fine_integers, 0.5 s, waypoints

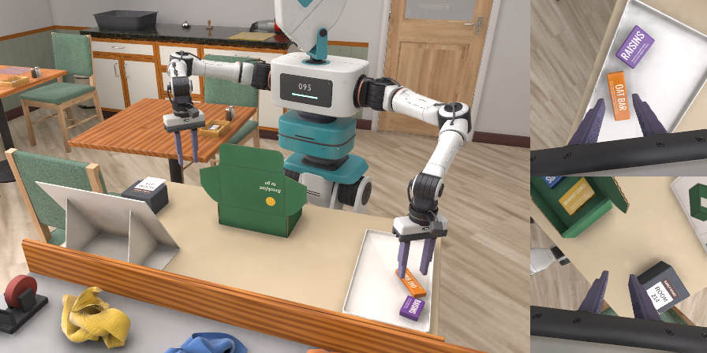R 471 -274 181, 0 0 -100, 84 -54 0, 40. L 492 523 51, 0 -1 -100, 70 -72 0, 54. Base. Camera 1542 728 845, -75 -48 -45, -54 84 -1
47061,-27439,18119,-27536,-15114,67,4000,49182,52315,5063,29078,11790,-81,5382,0,0,0

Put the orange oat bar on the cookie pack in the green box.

47067,-27437,18129,-27534,-15112,69,4000,49290,52146,2063,29024,11992,45,3182,3,4,-2
